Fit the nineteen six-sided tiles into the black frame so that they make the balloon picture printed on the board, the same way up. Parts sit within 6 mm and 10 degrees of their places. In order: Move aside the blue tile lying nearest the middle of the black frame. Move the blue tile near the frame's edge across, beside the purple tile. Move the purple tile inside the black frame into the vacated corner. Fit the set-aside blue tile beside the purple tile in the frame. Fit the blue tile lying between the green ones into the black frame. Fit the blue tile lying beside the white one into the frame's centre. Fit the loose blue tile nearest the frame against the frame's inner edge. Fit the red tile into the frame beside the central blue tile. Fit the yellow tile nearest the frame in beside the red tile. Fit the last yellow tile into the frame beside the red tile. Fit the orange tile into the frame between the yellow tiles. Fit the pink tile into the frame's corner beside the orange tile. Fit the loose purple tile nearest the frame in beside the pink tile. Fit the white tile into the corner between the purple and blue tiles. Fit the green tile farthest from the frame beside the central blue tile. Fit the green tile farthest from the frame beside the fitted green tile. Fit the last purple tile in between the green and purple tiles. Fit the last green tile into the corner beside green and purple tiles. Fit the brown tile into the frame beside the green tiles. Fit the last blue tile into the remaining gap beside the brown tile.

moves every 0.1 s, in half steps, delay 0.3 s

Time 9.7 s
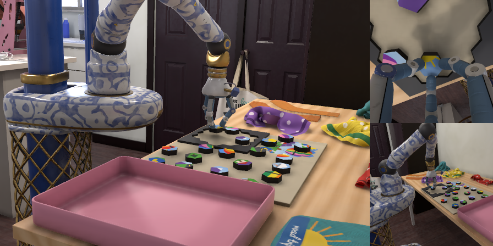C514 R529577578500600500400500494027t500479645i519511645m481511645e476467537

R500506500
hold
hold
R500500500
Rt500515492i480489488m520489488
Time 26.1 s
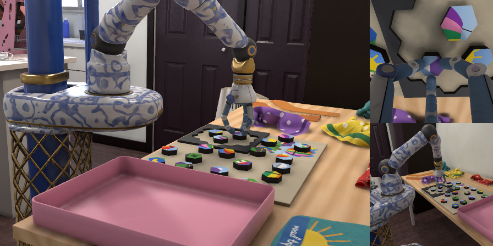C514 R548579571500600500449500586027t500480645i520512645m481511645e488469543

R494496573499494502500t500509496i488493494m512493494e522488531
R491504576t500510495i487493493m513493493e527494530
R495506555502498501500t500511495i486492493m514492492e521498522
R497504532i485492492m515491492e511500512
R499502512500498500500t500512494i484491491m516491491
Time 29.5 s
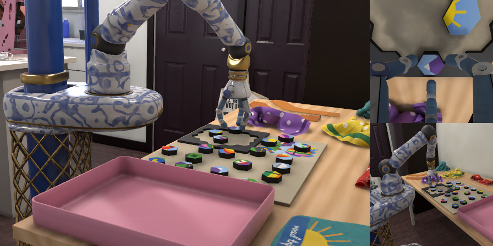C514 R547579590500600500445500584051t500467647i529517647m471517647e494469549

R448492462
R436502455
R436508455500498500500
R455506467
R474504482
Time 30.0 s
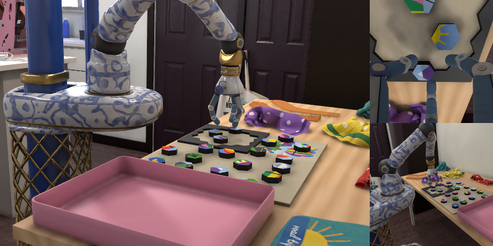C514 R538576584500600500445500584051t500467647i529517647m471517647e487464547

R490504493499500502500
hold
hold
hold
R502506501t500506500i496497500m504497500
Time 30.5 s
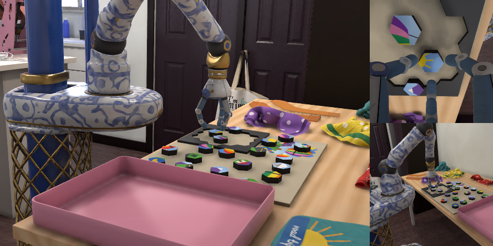C514 R530577578500600500444500583051t500467647i529517647m471517647e478461543

R502512501
R500516500t500506500i496497500m504497500
R500516500t500506500i495498500m505498500
R500510500t500506500i495498500m505498500
Rt500501500i495498500m505498500
Rt500502499i499499499m501499499
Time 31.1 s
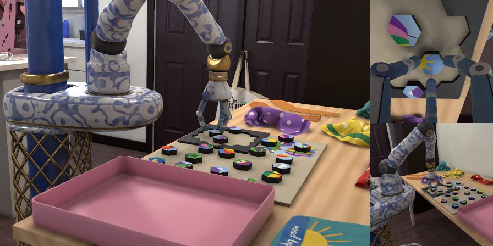C514 R530580578500600500444500583042t500472647i526514647m475514647e480463543

Rt500507497i492495497m507495497
Rm507496497
Rt500507498
hold
R500502500t500503499i494497498m506497498
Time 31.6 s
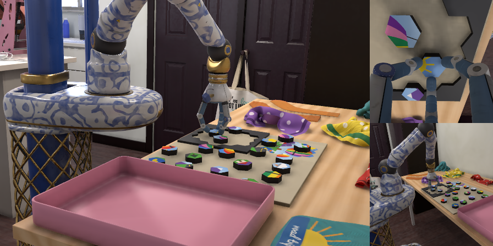C514 R530581578500600500444500583033t500476646i522513646m479512646e481463542

R500496500t500504498i493496497m507496497e498494506
R500486500t500505498i492495497m508496497e493488509
R504474501t500506498i491495496m509495496
R510466501t500507497i490494495m510495495
R534472503t500508497i489494495m511494495
R562482507t500509496i488493494m512493494
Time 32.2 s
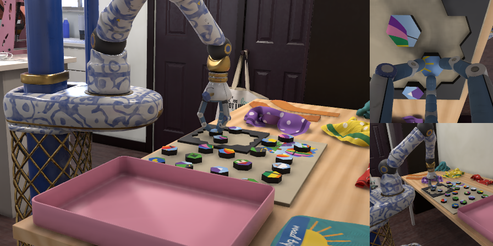C514 R530579578500600500444500583027t500480645i519511646m481511646e480462543

R585496509t500510496i487493494m513493494
R590504511t500511495i486492493m514492493
R568508509i485491492m515492492
R540506505t500512494i484491491m516491491
R516502502t500513494i483490491m517490491
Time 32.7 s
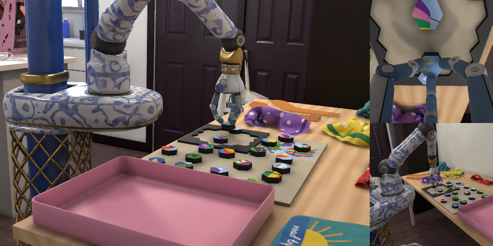C514 R540573579500600500444500583027t500480646i519511645m481511645e485465544

Rt500514493i482490490m518490490
Rt500515493i481489489m519489489
Rt500516492i480488488m520489488
Ri479488488m521488488
R501502498500502500500
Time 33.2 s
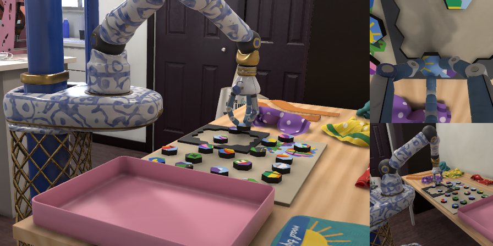C514 R552575581500600500444500583027t500480646i519511645m481511645e492470546

R501504498
R501510498
R500514500
R500514500
R500514500
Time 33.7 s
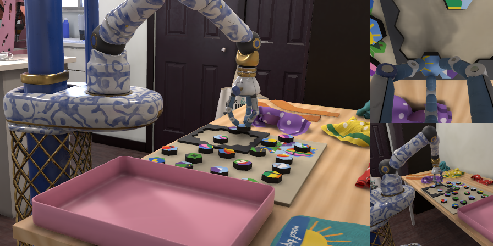C514 R552576580500600500445500584027t500480646i519511645m481511645e492470545

R501514504
R500512506
hold
hold
R500500500
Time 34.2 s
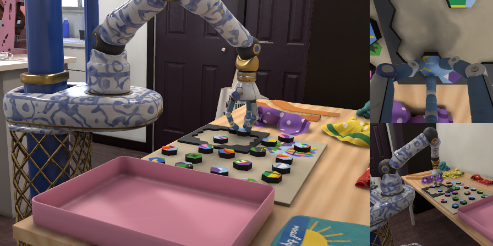C514 R552580581500600500445500584027t500480646i519511645m481511645e493473545

hold
Ri480488488
Rt500509495i486492492m514492492
Rt500497499i499500498m501500498
Rt500488501i508505501m491505501
Rt500487502i510506502m489507502
Ri510506502
Ri505503501m496503501
Rt500499500m499501500
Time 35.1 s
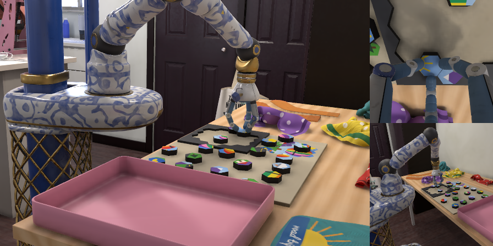C514 R552580581500600500445500584030t500476645i520511645m480511645e494473545

R500498500
R500492500e496490505
R499484498
R496474486
R492468471
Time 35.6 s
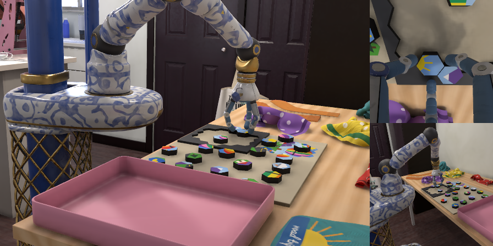C514 R552580581500600500445500584051t500466647i529517647m471517647e494473545

R482472439500502500500
R474480409
R467490389500502500500
R465496380500502500500e438498462
R466498378500502500500
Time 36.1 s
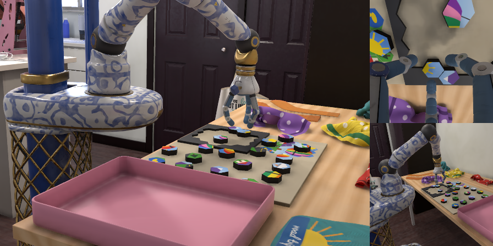C514 R550573572500600500446500584051t500467647i529517647m471517647e488469543

R465500380498502499500
R463500379498504499500
R463500379
R465500380e458518473
R465504380498502501500e465520478
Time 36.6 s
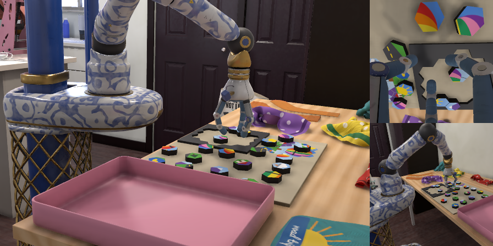C514 R540572540500600500447500585051t500466647i529517647m471517647e471469532

R465508380e469528477
R465512382498502499500e474534476
R468516391498502499500
R473518405498502499500
R481516436
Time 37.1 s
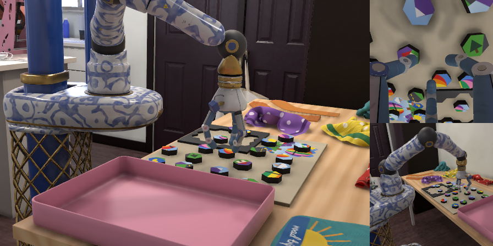C514 R531574508500600500449500586051t500466647i529517647m471517647e459476525

R491510466
R497504489
hold
hold
R500500500500502500500
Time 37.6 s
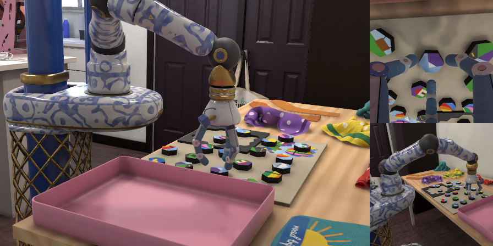C514 R525577490500600500450500586051t500466647i529517647m471517647e456484520

hold
R501504502t500506500i495497500m505497500
R503510505
R503514503t500506500i495497500
R501516502t500506500i495497500m505497500
R499514502t500506500i495497500m505497500
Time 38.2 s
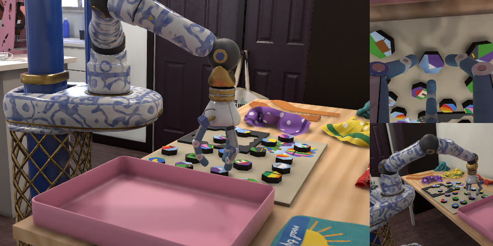C514 R525578490500600500450500587049t500468647i528516647m472516647e456484520

Rt500506500i495497500m505497500
Rt500501499i498499499m501499499
Rt500506497i492495496m508496496
hold
hold
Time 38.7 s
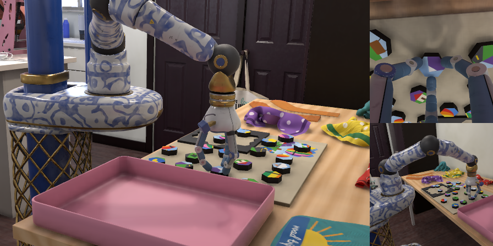C514 R526581491500600500450500587034t500476647i522513647m478513647e456486519

Rt500503499i494497498m506497498
Rt500504499i493496498m507496498
R500500500t500505498i492495497m508496497
R500492500t500506498i491495496m509495496
R501478502t500507497i490494495m510495495
R501466504t500508497i489494495m511494495
R504464522500506500500t500509496i488493494m512493494
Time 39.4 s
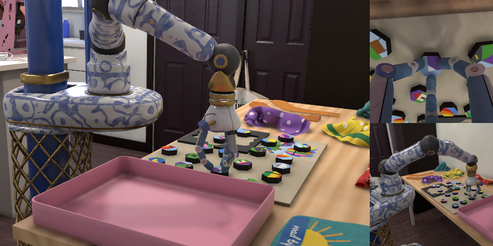C514 R526580491500600500450500587027t500479645i519511646m481511646e456486520

R509470550500516500500t500510496i487493494m513493494
R514480581500526500500i486492493m514492493e510452524
R519492607502532501500t500511495i485491492m515491492e520448531
R523498623502538501500t500512495i484491492m516491492
R524500629502540501500t500513494i483490491m517490491
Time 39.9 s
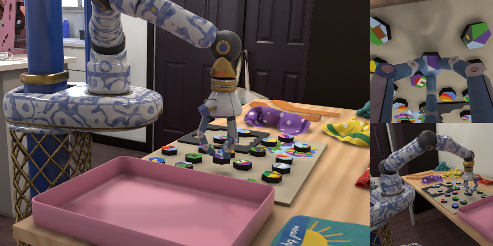C514 R527573498501600499457501590027t500479646i519511646m481511646e455480522

R524500629502540501500t500514493i482490490m518490490
R524500629502540501500t500515493i481489489m519489489
R524500629504540501500t500516492i480489488m520489488e549464547
R522500629504540499500i479488488m521488488
R524502629502542499500t500517492i478488487m522488487
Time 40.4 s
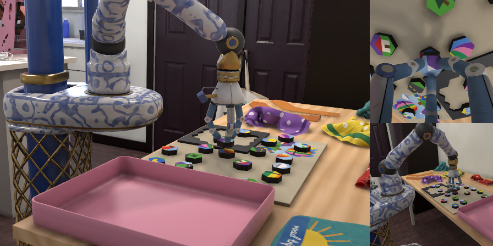C514 R533572531500600499491501600027t500479646i519511646m481511646e463467531

R524504629502542501500t500518491i477487486m523487486
R523506623502538501500t500519490i476486485m524486485
R519508609502534501500e550506531
R514508581502526501500t500520489i474485483m526485483e536516512
R509506548502516501500e523516500
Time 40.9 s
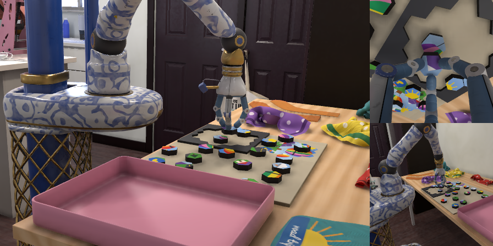C514 R539573565500600499529501596027t500479646i519511646m482511646e477459545

R504504524502508499500i474486484m525486484e509510496
Rt500516492i479488488m521488488
hold
hold
R499502498
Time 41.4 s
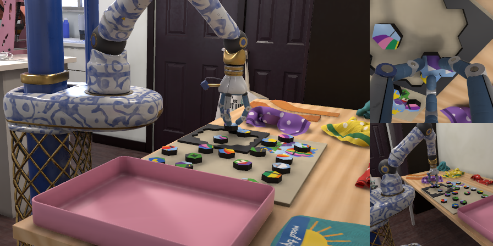C514 R542575581500600500545500590027t500479645i519511646m481511646e486461550

R499504498
R499510498
R500514500
R500514500
R501514498
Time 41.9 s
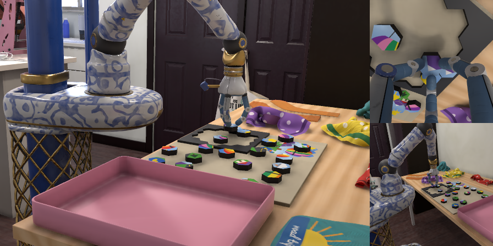C514 R542575580500600500545500590027t500479645i519511646m482511646e486461549

R500510500
R501506502e504512493
Re502510492
R502500501
hold
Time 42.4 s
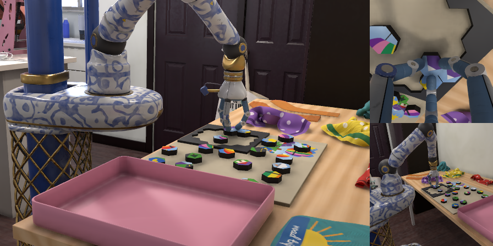C514 R542579580500600500544500590027t500479645i519511646m482511646e488463549

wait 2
Rt500510495i486492492m514492492
Rt500497499i499500498m501500498
Rt500489501i508505501m491505501
Rt500487501i510507501m489507501
Ri510506502
Rt500496501i505503501m495503501
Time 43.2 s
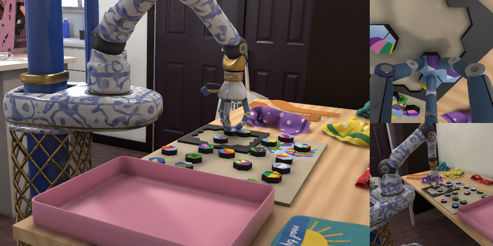C514 R542579581500600500544500590028t500478645i519510645m481510645e488464548

hold
hold
R500494500
R500486500
R502478492500494500500
R508472479500486500500
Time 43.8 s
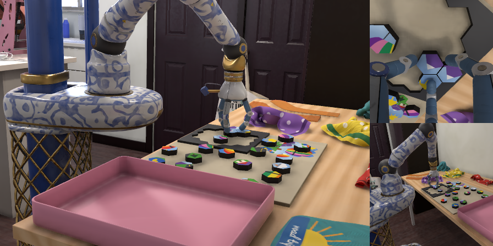C514 R542579581500600500544500590051t500466647i529517647m471517647e488464548

R521476454500466500500
R532482430500448500500
R542490412498436499500
R544496404498428499500
R547500401498424499500
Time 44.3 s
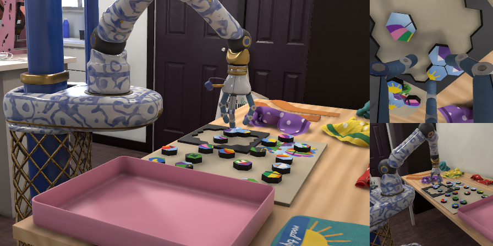C514 R545573574500600500528500596051t500466647i529517647m471517647e485464545

R547500401498426499500
R547500401497426497500
R545504400497424497500
R547508401496424499500
R547514401496426499500
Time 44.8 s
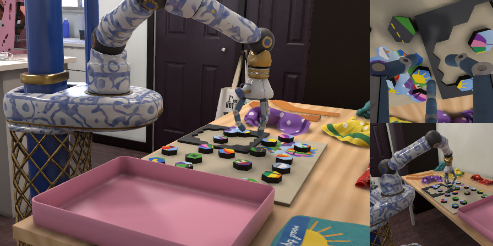C514 R557572548499600501463499593051t500466647i529517647m471517647e483479533

R542518410497432497500
R536518423499442498500
R525514449498460499500
R514512473496478499500
hold
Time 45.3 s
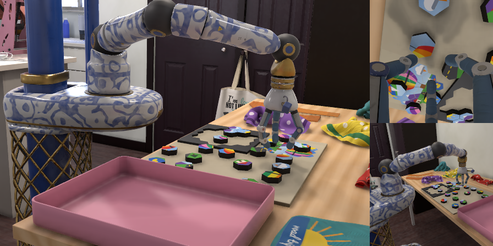C514 R568576523500600501414499551051t500466647i529517647m471517647e488495530

R503502497
hold
hold
R501506502500498500500t500504500i497498500m503498500
R501514502t500506500i496497500m505497500
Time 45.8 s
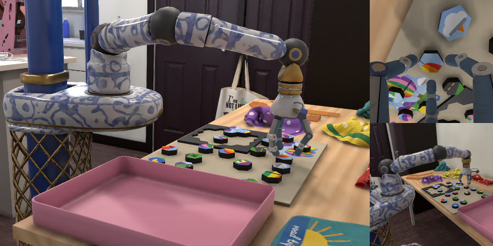C514 R571578518500600500407500538051t500466647i529517647m471517647e492500531

R501516502t500506500i496497500
R499514502t500506500i495497500m505497500
R500510500t500506500i495498500m505497500
R500504500t500506500i495498500m505497500
Rt500502499i499499499m502499499
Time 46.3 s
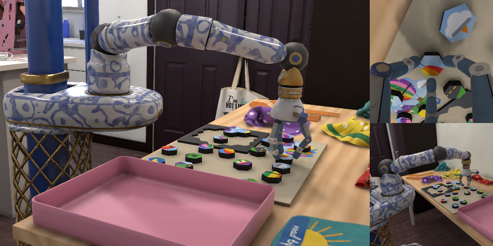C514 R571580518500600500407500537042t500472647i526514647m475515647e492501531

Rt500507497i492495496m508495496
hold
Rt500508497i491495497m508495497
hold
R502502501t500504499i493496498m507497498
R502496501t500505498i492496497m508496497
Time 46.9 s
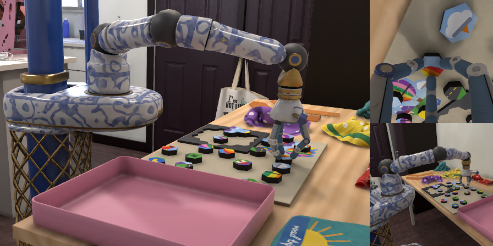C514 R571581518500600500407500537028t500480645i520511645m481511645e492502531

R500486500t500506498i490495496m509495496
R499470502500502500500i490494496m510495496
R496462505500506500500t500508497i489494495m511494495
R490466514500520500500t500509496i488493494m512493494
R483474524500538500500t500510496i487493494m513493494e482462497
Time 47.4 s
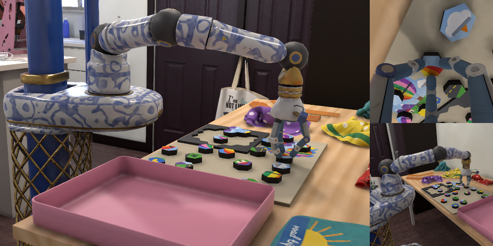C514 R571579518500600500407500537027t500480645i520511645m481511646e492501531

R477486537502556501500t500511495i486492493m514492493e480458498
R472496546502568501500t500512495i485491493m515491493e476460497
R467498551502574501500i484491492m516491492
R466498553502576501500t500513494i483490491m517490491
R467500551502576501500t500514493i482490490m518490490
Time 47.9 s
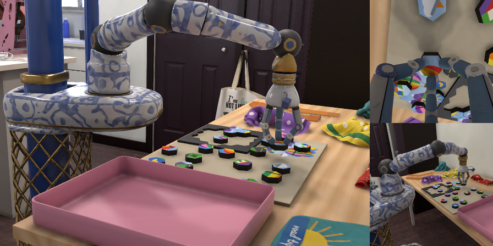C514 R567572525500600500424500565027t500479646i519511645m481511646e489493531

R467500551502578501500t500515493i481489489m519489489
R467500551502578501500t500516492i480489488m520489488
R467500551504576501500t500517492i479488488m521488488
R469500551504576501500t500518491i478488487m522488486
R469498551502576501500i477487486m523487486e496454528
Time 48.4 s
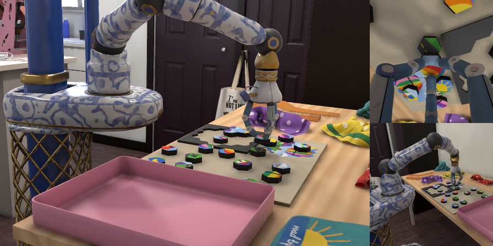C514 R558572538501600499484501599027t500479646i519511646m481510646e483481531

R467498551502576501500t500519490i476486485m524486485e497452532
R466500553502578501500t500520490i475486485m525486484
R467500551504576501500t500521489i474485483m526485483
R469500551504576501500
R469504551502576501500t500522488i472484482m528484481
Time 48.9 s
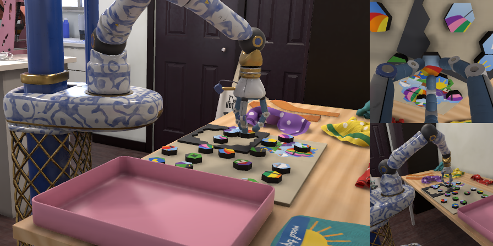C514 R550572552501600499552500585027t500479646i519511646m481510646e480469537

R467508551501576502500t500523487i471484481m528484480e504474528
R470508546501568502500t500524487i471483480m529483480e501482519
R475508539502558501500t500524486i470483479m530483479e500494506
R482506526502540501500e499498502
R492504512502522501500e502500501
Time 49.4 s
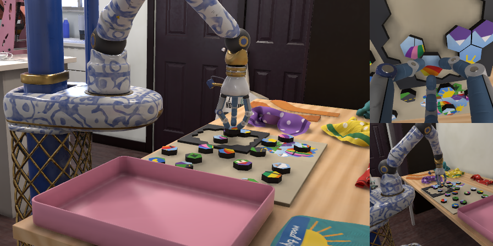C514 R541573566500600500595500531027t500480646i519511646m481510646e480460546

R498502506
hold
R498500499500500500500
hold
hold
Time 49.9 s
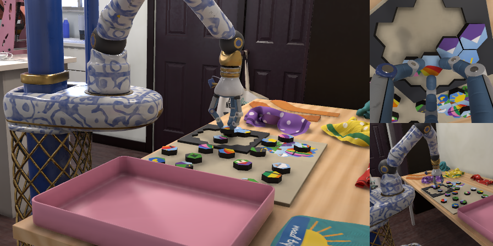C514 R538575571500600500600500506027t500480646i519511646m481511646e481458548

hold
R498502499
R498502499500502500500
R499502498
R498504499
R498506499
R500506500
R500508500
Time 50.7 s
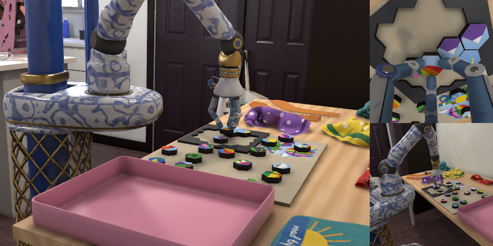C514 R538575570500600500600500505027t500480646i519511646m481511646e481458548

R500512500
R499514502e505516489
R501510502e502518484
R502506501e500514485
hold
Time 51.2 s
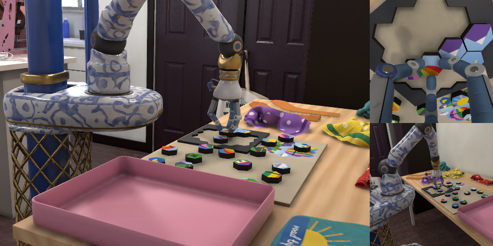C514 R538577570500600500600500505027t500480646i519511646m481511646e482459547

hold
hold
Rt500521489i473485482m527485482
Rt500508495i486492492m513492492
Rt500493500i503502499m496502499
Rt500487501i509506501m490506501
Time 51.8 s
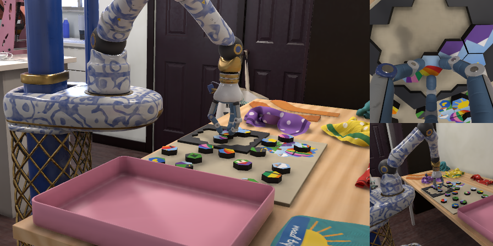C514 R538579570500600500600500505027t500480646i519511646m481511646e482462545

Rt500486501i511508501m488508501
Rt500492501i509505502m491506502
Ri504502501m497502501
Rt500501500i501500500
R499496502
R499490502
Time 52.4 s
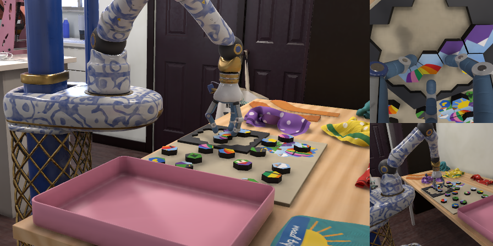C514 R538579570500600500600500505052t500466646i529517647m471517647e482462545

R503482497500502500500
R512474493500506500500
R533472485500514500500
R560478473500524500500
R581486463500532500500
R594494456500538500500e544548492
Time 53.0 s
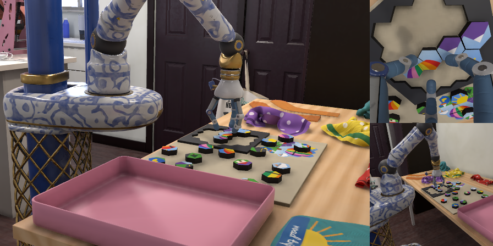C514 R539576570500600500600500504051t500467646i529517646m471517647e481461545

R599498453500542500500e549564487
R601500452501542498500e552576486
R601506452501542498500e556574501
R602512450499542498500e565570520
R596516454499540498500
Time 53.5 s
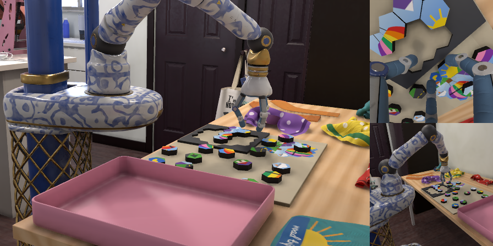C514 R560572560499600500597501474051t500467646i529517646m471517647e490471543

R587518458499536498500
R568518467498528499500
R541514480496518499500
R519508491497508497500
hold
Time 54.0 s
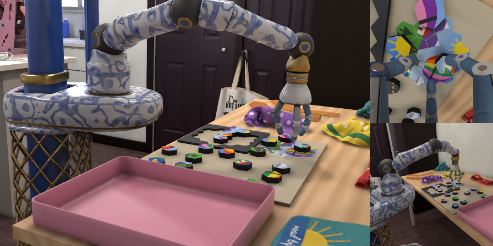C514 R585575548499600501581501441051t500467646i529517646m471517647e507492548

hold
hold
R500500500
R500504500t500504500i496498500m505497499
R499512502
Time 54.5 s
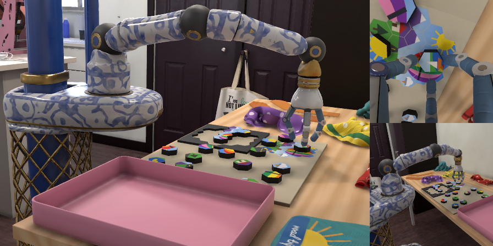C514 R591577545500600500575500434051t500467646i529517646m471517647e511498552

R499516502t500504500i496498500m505497499
R499518502t500504500i496498500m504498500
R500514500t500504500i496498500m504498500
Rt500504500i496498500
Rt500499500i496498500m499500500
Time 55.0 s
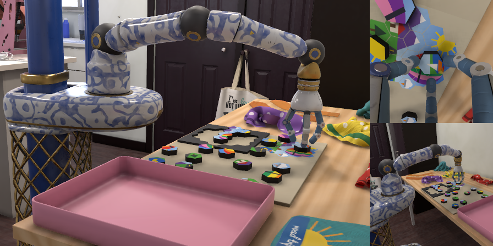C514 R591579545500600500576500434043t500470646i526515646m475514646e512499552

Rt500504499i495497498m505497498
Rt500506498i494496497m507496497
Rm508496497
Rm506497498
Rt500503499i495497499m505497499
R499498502t500502499i494497498m506497498
